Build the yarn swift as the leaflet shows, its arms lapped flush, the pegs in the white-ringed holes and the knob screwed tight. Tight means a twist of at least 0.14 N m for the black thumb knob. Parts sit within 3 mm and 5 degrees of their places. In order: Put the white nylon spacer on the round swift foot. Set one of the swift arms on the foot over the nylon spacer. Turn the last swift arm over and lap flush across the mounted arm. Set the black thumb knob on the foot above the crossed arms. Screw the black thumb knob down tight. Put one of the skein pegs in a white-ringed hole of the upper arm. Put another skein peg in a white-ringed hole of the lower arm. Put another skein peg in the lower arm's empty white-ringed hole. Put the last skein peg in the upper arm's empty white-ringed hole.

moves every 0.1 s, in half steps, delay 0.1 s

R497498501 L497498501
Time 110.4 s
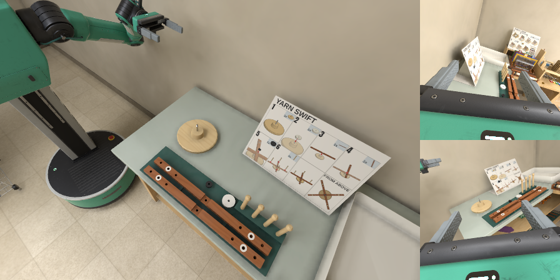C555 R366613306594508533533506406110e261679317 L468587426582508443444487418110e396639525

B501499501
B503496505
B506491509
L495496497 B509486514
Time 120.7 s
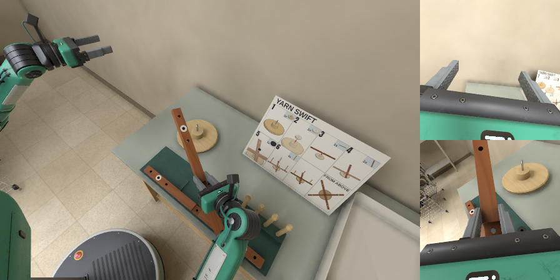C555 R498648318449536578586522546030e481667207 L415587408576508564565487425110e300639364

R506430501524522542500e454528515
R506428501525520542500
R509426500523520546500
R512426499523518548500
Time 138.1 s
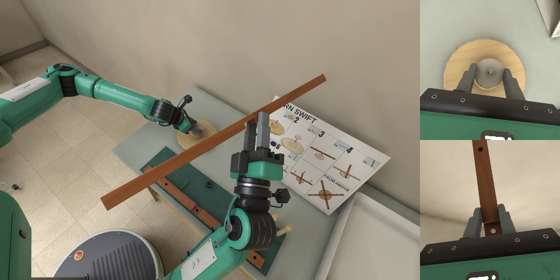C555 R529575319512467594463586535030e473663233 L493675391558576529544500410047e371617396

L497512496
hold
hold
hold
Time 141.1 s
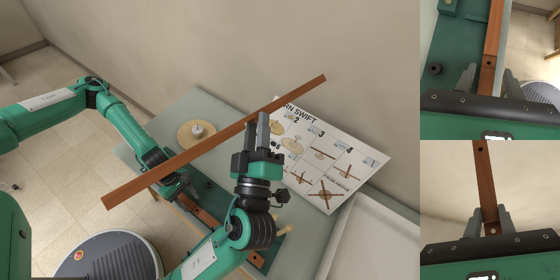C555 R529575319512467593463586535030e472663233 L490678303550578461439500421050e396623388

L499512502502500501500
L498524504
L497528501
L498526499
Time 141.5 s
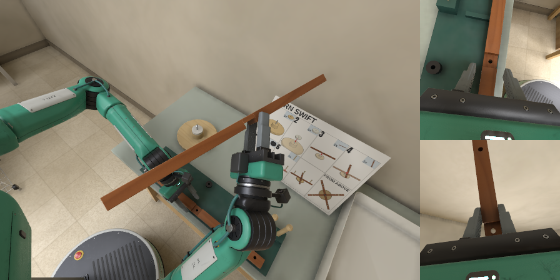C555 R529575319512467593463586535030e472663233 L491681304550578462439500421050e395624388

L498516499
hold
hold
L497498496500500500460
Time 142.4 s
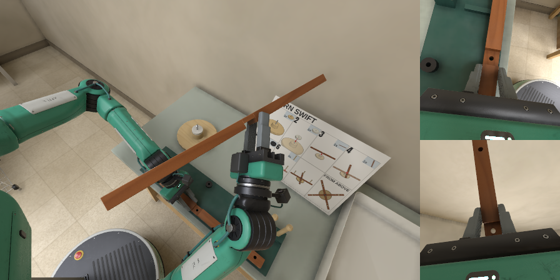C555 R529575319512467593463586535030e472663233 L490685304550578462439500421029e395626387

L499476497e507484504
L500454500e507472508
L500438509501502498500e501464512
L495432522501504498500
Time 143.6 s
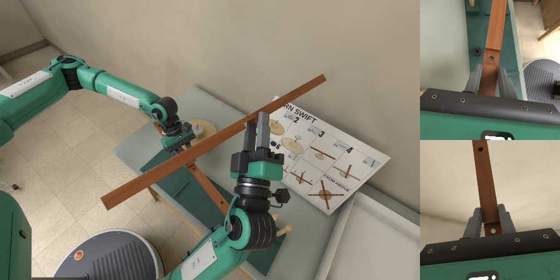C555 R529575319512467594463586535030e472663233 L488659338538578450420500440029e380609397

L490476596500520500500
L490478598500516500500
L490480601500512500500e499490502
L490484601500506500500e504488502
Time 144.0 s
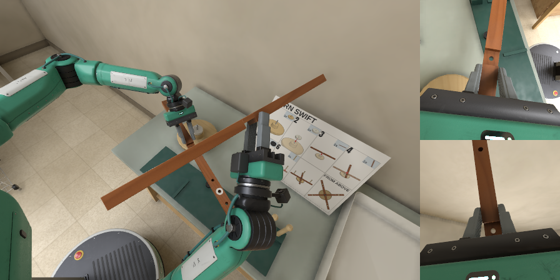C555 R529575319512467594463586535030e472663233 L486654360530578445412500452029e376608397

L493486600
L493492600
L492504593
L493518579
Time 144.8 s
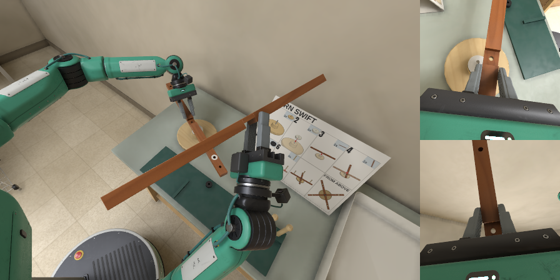C555 R529575319512467594463586535030e473663233 L484661393529578444411499454029e378608397

L500516496
hold
hold
hold
L509494505499502497500
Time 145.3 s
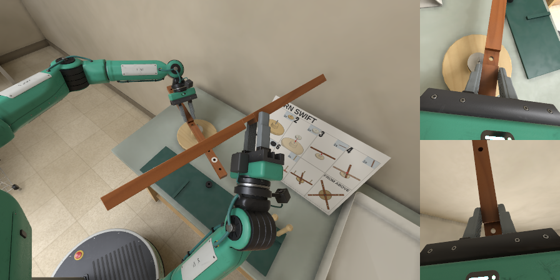C555 R529575319512467593463586535030e473663233 L484664393529578445412500453029e378610397

L520492513
L525492513
L520492508501500498500
L510496503
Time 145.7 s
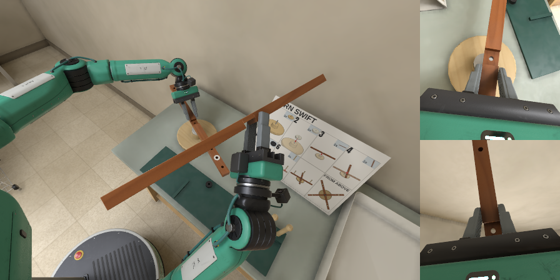C555 R530575319512467594463586535030e473663233 L487664396529578444411500454029e383611395

L503500499
L498504499
L498506499
L499506497
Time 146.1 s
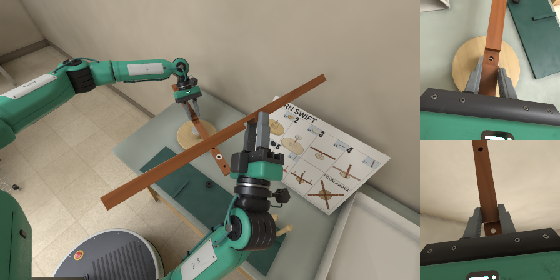C555 R529575319512467594463586535030e473663233 L489665397529578444411501454029e385611395

L499506497
hold
hold
hold
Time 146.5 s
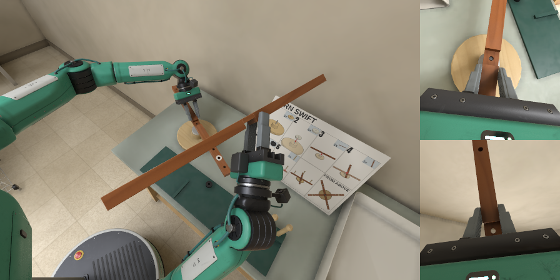C555 R529575319512467593463586535030e473663233 L489666397529578444411501454029e385612395

L497510496
L499526497
L499532497
L499532497502500501520
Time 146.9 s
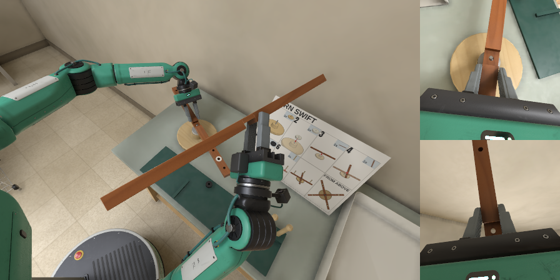C555 R529575319512467593463586535030e473663233 L489669397530577444411501454030e385614394

L499530497
hold
hold
hold
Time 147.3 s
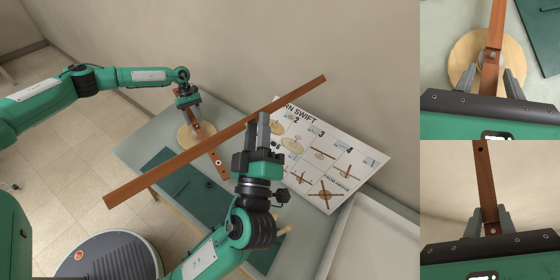C555 R530575319512467594463586535030e473663233 L489674397529578444411501454050e386615394

hold
hold
hold
hold
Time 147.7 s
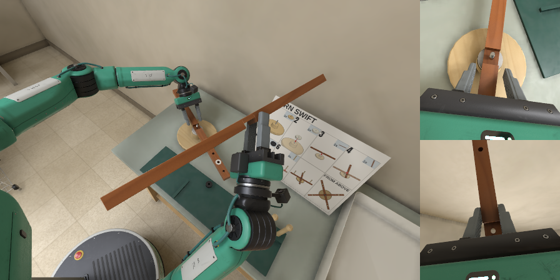C555 R529575319512467593463586535030e473663233 L489674397529578445411501454050e386615394

hold
hold
hold
L491480509
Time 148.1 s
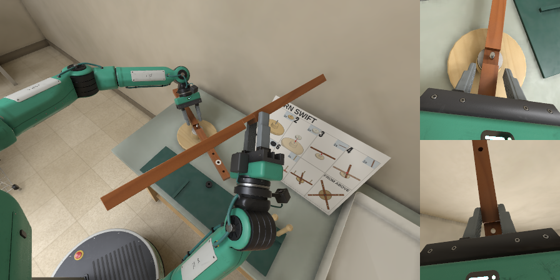C555 R529575319512467593463586535030e473663233 L489673397529578445411501454050e386615394

L485460519
L485442524
L489432517497496501500e501470507
L501416498492490503500e499466506
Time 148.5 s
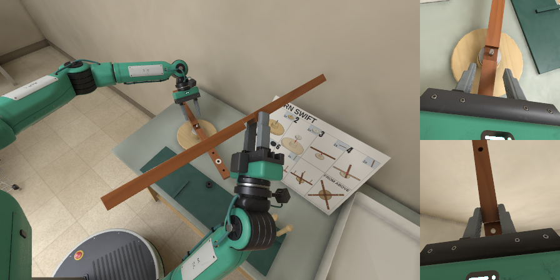C555 R529575319512467593463586535030e472663233 L487665401530578444411501454050e384610395

L511404474487484504500e499468506
L519396454481472506500
L523396447476464508500
L524398440470458509500
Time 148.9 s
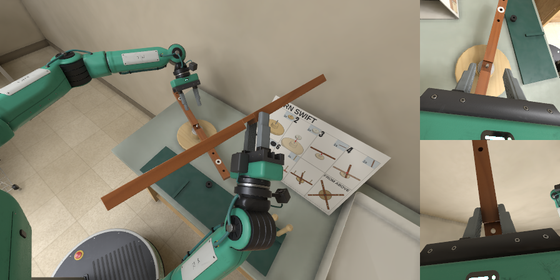C555 R530575319512467593463586535030e472663233 L489647397535574442418493443050e381605397

L524402436468454510500
L523402433466454509500
L522404435466454509500
L521406434466454509500
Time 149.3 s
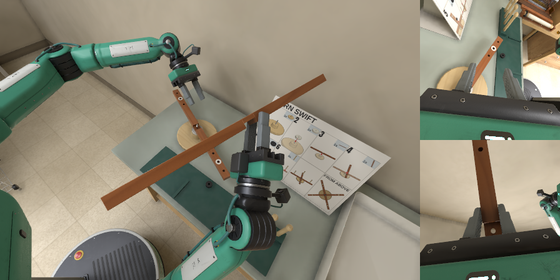C555 R529575319512467593463586535030e472663233 L494626384549563440442473424050e375600398

L520406431466454509500e482468504
L518406431466454509500
L517408432468454510500
L515410431468454510500
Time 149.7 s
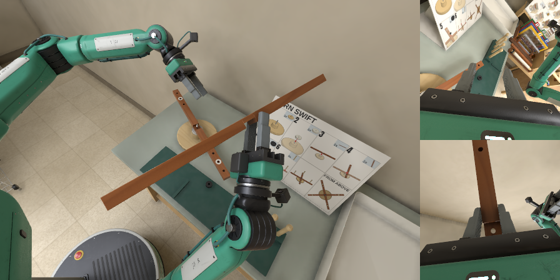C555 R529575319512467593463586535030e473663233 L499606370565553445472449419050e370593399

L515412429465452511500
L513412428465452511500
L511412427468452510500
L509416426468454510500
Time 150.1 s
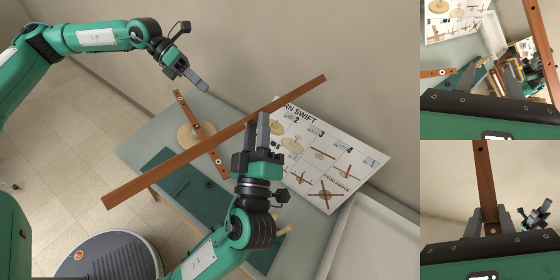C555 R529575319512467593463586535030e473663233 L502588355578546458504429430050e370583399

L508418423468454510500e532422483
L508424419470460509500e542422476
L509430417477468506500
L512450416484478505500
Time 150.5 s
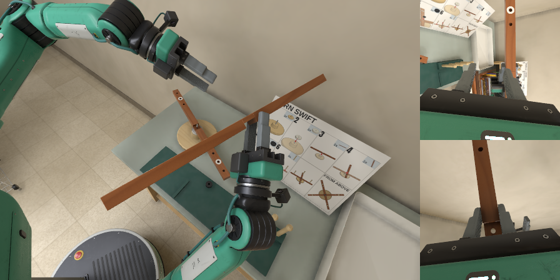C555 R529575319512467593463586536030e473663233 L504570339586545474529417453050e376567395

L516468422489486503500
L517492441
L515508458
L508508480
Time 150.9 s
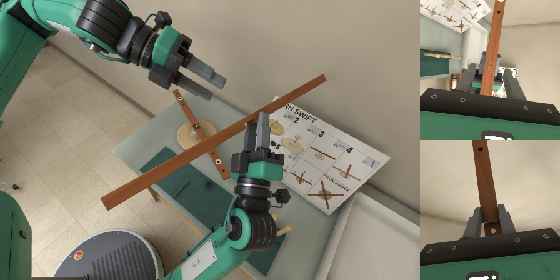C555 R530575319512467593463586536030e473663233 L507563323587545480536414464050e386558390

L502502492
Le501496498
L497498496
hold
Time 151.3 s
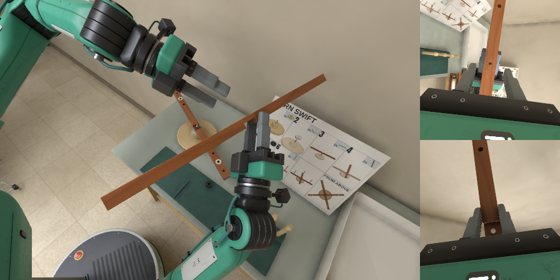C555 R529575319512467593463586535030e473663233 L508565321587545480536414464050e389557389

L498498495
L506504485501498498500
L510510472503498499500
L516516461503498499500
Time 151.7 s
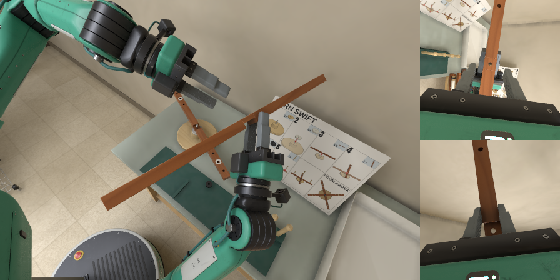C555 R529575319512467594463586535030e473663233 L509565320587545481536414464050e389557389

L519518456504496497500
L519518460
L517516468e532496485
L513514475
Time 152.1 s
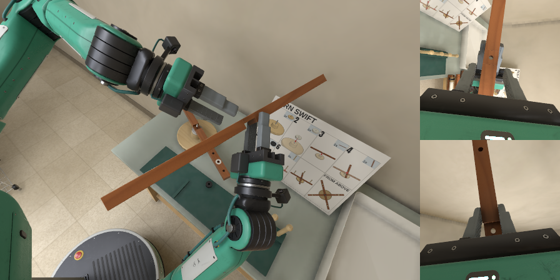C555 R530575319512467593463586535030e473663233 L513569312588544483536414463050e397556386

L510510480
hold
L500500496
hold
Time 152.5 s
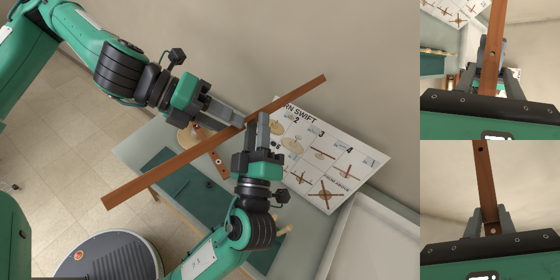C555 R530575319512467593463586535030e472663233 L515572309588544483536414463050e401556384

L497498496500500500460
L497498496500500500460
L499498497500500500460
L499498497502500501490
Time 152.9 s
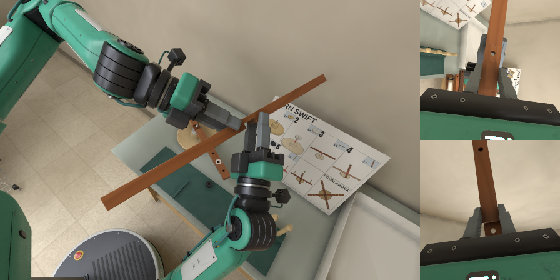C555 R529575319512467593463586535030e472663233 L515572308588544483536414463030e401556384

L499498497502500501490
L497498496500500500490
hold
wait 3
R499498497500500500526
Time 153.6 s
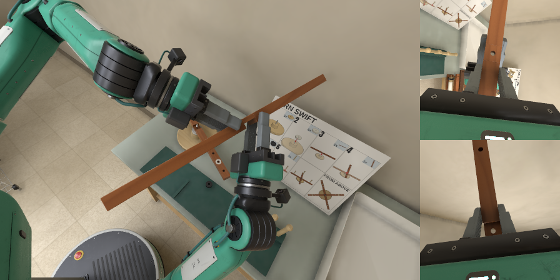C555 R529575319512467593463586535030e472663233 L515572308588544483536414463030e401556384

hold
hold
hold
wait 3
R507508483 L485488515
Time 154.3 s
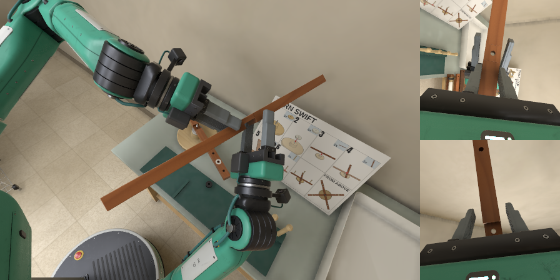C555 R530575319512467594463586535056e473663233 L515572308588545483536414463029e401556384

R519520467 L474482534503500499500
R525526457499500497500 L465494554504502500500e446510526
R528524451497500494500 L462516568509502505500e440518529
R523514447489496478500 L462544577516502508500e442526529
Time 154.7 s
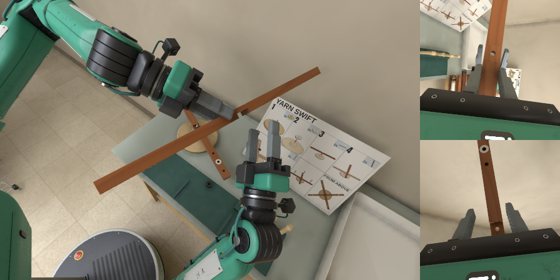C555 R533579314512467594464586535056e473665229 L511571315588545483536415462029e394556387

R518500444479494462500 L465568576521504511500e447526524
R512492447473494452500 L469580572526506516500
R503490454470492449500 L470584570529506517500
R501488460470492446500e566448451 L472586571531504518500
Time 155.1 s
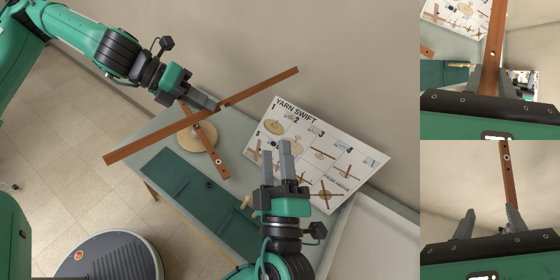C555 R537580303502479598485597521056e485661216 L504584333583554488541425448029e382562393

R501488460470492446500 L473588569532504517500
R502488458470492446500 L474590568532506517500e482520509
R502490458469492448500 L475590566529506517500e486516506
R503490459469494448500 L475590566529506517500e491516504
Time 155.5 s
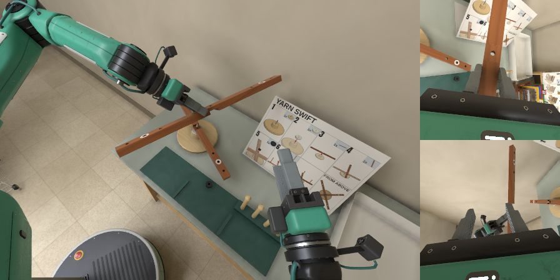C555 R538578294493503600524597499056e498650204 L498604348576565498546445431029e376567396

R504490457471494447500 L475592566529506517500
R505490455470492446500 L476590564532506517500
R505490455469492448500 L477590562532504517500
R506490454469492448500 L478592560531504518500e510520503
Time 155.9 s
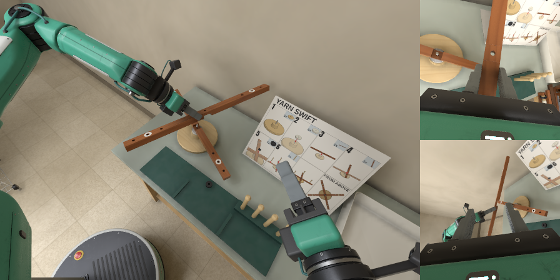C555 R539576285494529596560578480056e507637194 L494624363567573511548468419029e373572397

R506492454469492448500 L479594559529506517500e512518502
R506490454470494446500 L481594553525506513500e515522501
R507490452471494447500 L482596547520504510500e517532502
R510490446470492449500 L486588536514502507500e517534502
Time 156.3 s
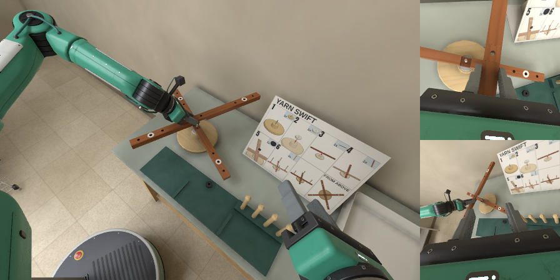C555 R541574274507553584588537469056e513621183 L490648377558577525547494412029e375578398

R510490442471492451500 L490576520509500505500e520532501
R507492443478496464500e503476463 L494558508e518526500
R503494450487498477500 L496538500
R501496471 L498518499
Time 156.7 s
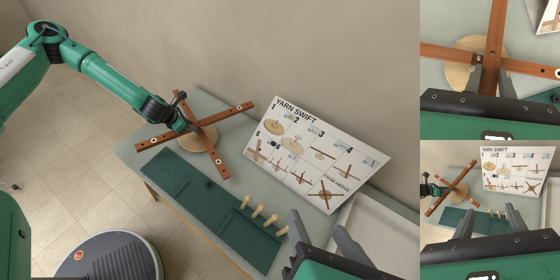C555 R543573263522564574595503469056e514615175 L488664381556577529546500411029e378584398

R498496490
R498500499500500500500
hold
L497496501
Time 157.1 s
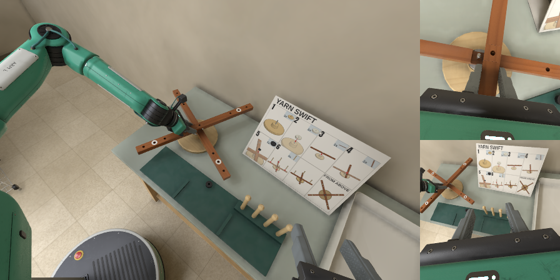C555 R543572261523564573595500470056e514615174 L488665382556578529547500411029e378584398

L492500512
L486504522500502500500
L483508525
L486506522
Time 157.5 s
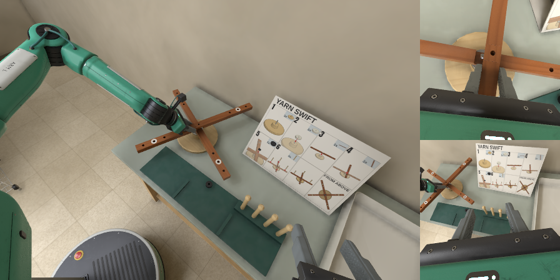C555 R543572261523564573595500470056e514615174 L487666384556578529546500411029e376585398

L492504512
L496504503
L498504499
L499504497
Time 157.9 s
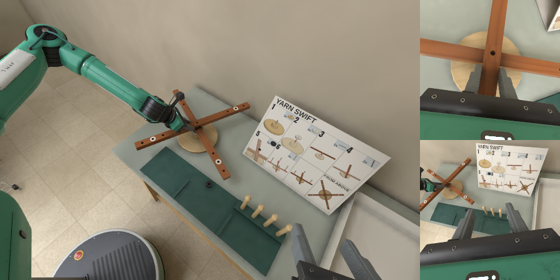C555 R543572261523564573595500470056e514615174 L485668387556578529546500411029e374586399

L499506497
L498506499
L498502499
hold
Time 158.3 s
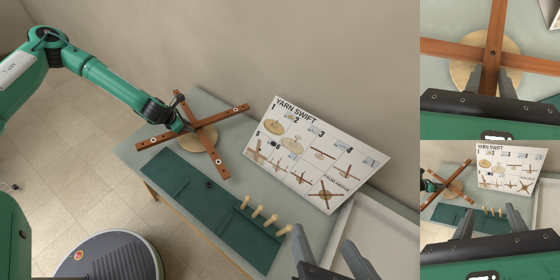C555 R543572261523564573595500470056e514615174 L485670387556578529546500411029e374587399

hold
R497498496 L499504497498502495500e497500501
L497510496496502491500
L496508498
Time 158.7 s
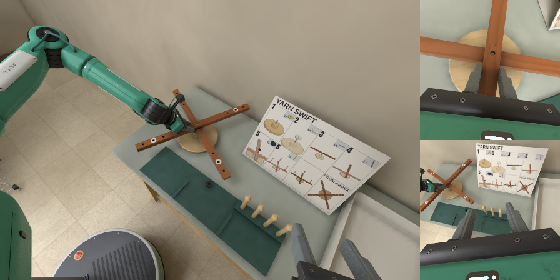C555 R543572261523564573595500470056e514615174 L485671387557577528545499411029e374587399

L498504499
L501502503
L502500505
L501500503502500501500
